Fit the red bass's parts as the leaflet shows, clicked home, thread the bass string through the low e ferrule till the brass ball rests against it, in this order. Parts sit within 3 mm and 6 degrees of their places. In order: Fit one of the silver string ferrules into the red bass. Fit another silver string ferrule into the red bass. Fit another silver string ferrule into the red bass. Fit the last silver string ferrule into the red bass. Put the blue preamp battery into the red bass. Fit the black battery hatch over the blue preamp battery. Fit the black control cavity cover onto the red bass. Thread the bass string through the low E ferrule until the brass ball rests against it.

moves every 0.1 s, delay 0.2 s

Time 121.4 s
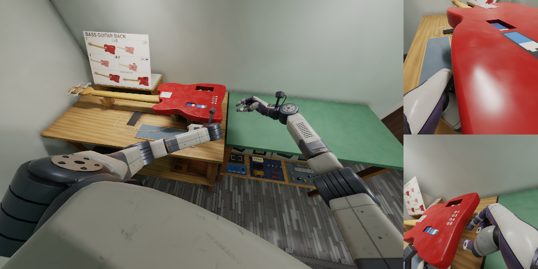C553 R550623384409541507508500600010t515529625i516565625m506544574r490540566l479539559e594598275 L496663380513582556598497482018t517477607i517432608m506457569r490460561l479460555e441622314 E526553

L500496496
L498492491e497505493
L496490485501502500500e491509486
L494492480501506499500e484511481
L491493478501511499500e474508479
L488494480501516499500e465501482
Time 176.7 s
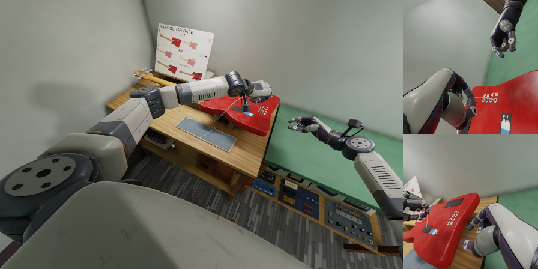C553 R606623354416541537540500592010t515529625i516565625m506544574r490540566l479539559e624600233 L577611384537586536409540497000t517461607i519450608m506455566r490459559l478459554e459580343 E526553

L512499516504499500500
L506501504508497500500
L502504495512495500500
L501506493515494500500
L502506493517492500500
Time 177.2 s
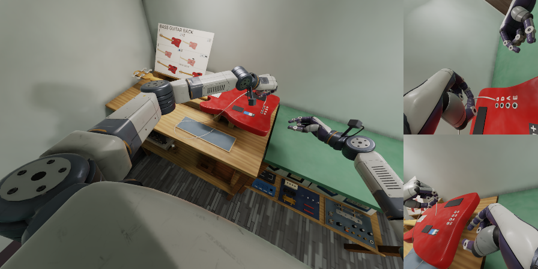C553 R606623354416541537540500592010t515529625i516565625m506544574r490540566l479539559e624600233 L583610391537582545409541499000t517461607i519450608m506455566r490459559l478459554e465578343 E526553

L503507494518492500500
L503506495518492500500
L502507495519492500500
L502506495518492500500
L502507495518492500500
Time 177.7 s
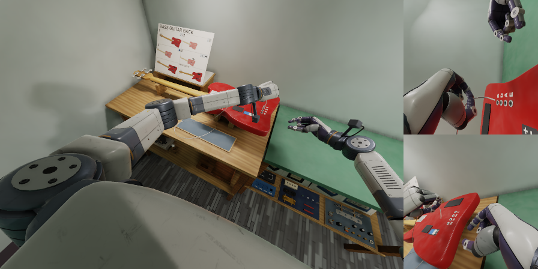C553 R606623354416541537540500592010t515529625i516565625m506544574r490540566l479539559e624600233 L583612388529565570409542500000t517461607i519450608m506455566r490459559l478459554e467594336 E526553

L502505497515493500500
L502505497511495500500
L501502499507497500500
L500501499
hold
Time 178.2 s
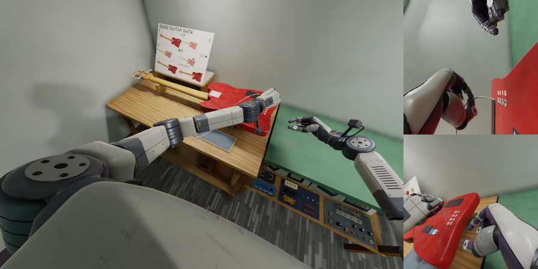C553 R606623354416541537540500592010t515529625i516565625m506544574r490540566l479539559e624600233 L584614387522548585409542500000t517461607i519450608m506456566r490459559l478459554e471606328 E526553

hold
hold
L500505502e500498501
L499509503
L498509503
L499507500
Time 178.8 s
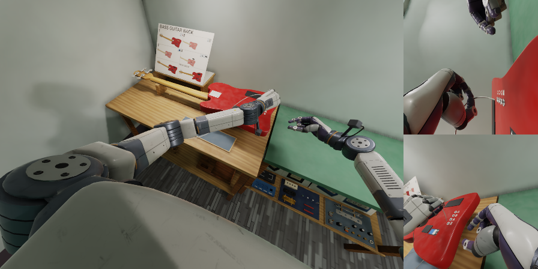C553 R606623354416541537540500592010t515529625i516565625m506544574r490540566l479539559e624600233 L584616388521547586409542500000t517461607i519450608m506456566r490459559l478459554e471606328 E526553

L499505499
L499506498
L498505498
L498504498
L497501498
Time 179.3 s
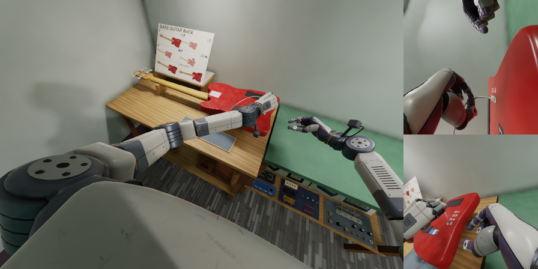C553 R606623354416541537540500592010t515529625i516565625m506544574r490540566l479539559e624601233 L583619388521547586409542500000t517461607i519450608m506456566r490459559l478459554e470608327 E526553

L496499496
L495497494
L495497493
L495498494
L494500495
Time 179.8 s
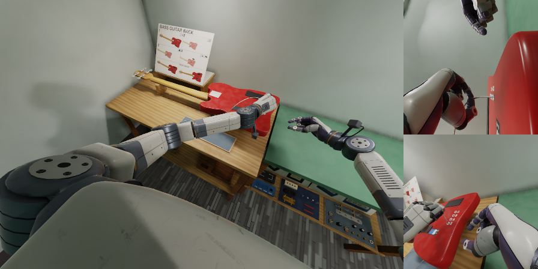C553 R606623354416541537540500592010t515529625i516565625m506544574r490540566l479539559e624601233 L581618385522547586409542500000t517461607i519450608m506456566r490459559l478459554e468609327 E526553

L494500495
L495500495
L497499495
L497500497
L498503499
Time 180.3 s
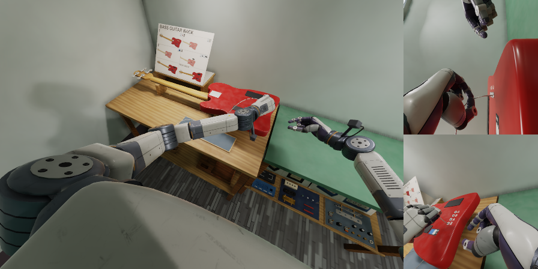C553 R606623354416541537540500592010t515529625i516565625m506544574r490540566l479539559e624601233 L578618383521547586409542500000t517461607i519450608m506456566r490459559l478459554e465610326 E526553

L499505500
L500507500
L500507499
L500507499
L500506500
